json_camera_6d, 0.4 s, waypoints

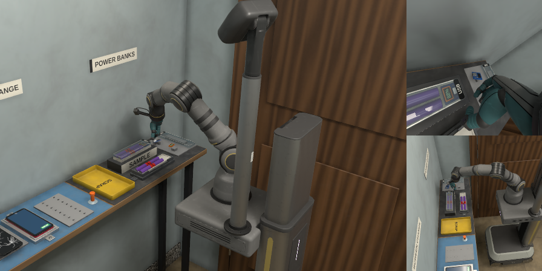R -210 18 1987, -14 97 18, 13 -17 98, 13, tips 14 21 91, 14 57 91, 6 37 62. Base. Camera 953, 5 -90 -43
{"arm": {"position": [-0.210, 0.018, 1.987], "rotation": [-0.982, -0.156, 0.106, 0.132, -0.167, 0.977], "gripper": 0.013, "thumb": [0.014, 0.021, 0.091], "index": [0.014, 0.057, 0.091], "middle": [0.006, 0.037, 0.062]}, "base": [0.000, 0.000, 0.000]}

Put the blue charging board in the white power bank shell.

{"arm": {"position": [-0.215, -0.005, 2.057], "rotation": [-0.973, -0.041, -0.227, -0.223, -0.084, 0.971], "gripper": 0.013, "thumb": [0.015, 0.021, 0.090], "index": [0.014, 0.056, 0.092], "middle": [0.006, 0.037, 0.061]}, "base": [0.000, 0.000, 0.000]}
